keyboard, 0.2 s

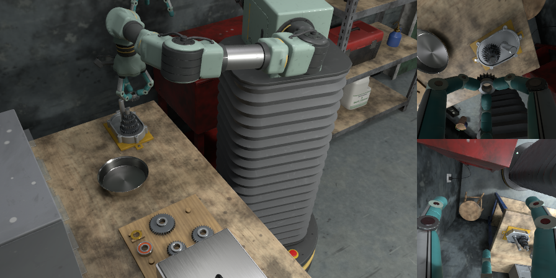R -208 626 1451, 0 100 0, 26 0 -97, 142, tips 0 -82 147, 71 41 147, -71 41 147. L -227 733 1060, 0 100 0, -54 0 84, 23, tips 0 21 132, 17 -10 132, -16 -9 132. Base. Camera 1812, 1 65 76, 100 -1 0

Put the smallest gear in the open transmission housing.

L> a12 w20 x15
